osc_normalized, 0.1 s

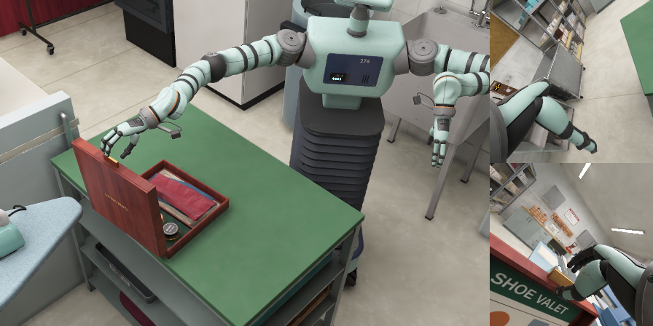R 660 -681 1157, 36 -45 -82, 52 -63 58, 38, tips 13 14 104, 18 65 105, 3 65 105. L 440 227 1060, -1 0 -100, -100 0 1, 81, tips 13 11 103, 18 -89 104, 3 -90 105. Base. Camera 1702 -297 2100, -74 -3 -67, -7 100 4

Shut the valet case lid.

[0.002, -0.001, -0.006, 0.000, 0.000, 0.000, 0.04, 0.000, 0.000, 0.000, 0.000, 0.000, 0.000, 0.000, 0.000, 0.000, 0.000, 0.000, 0.000, 0.000, 0.000, 0.000, -0.99, 0.000, 0.000, 0.000, 0.000, 0.000, 0.000, 0.000, 0.000, 0.000, 0.000, 0.000, 0.000]
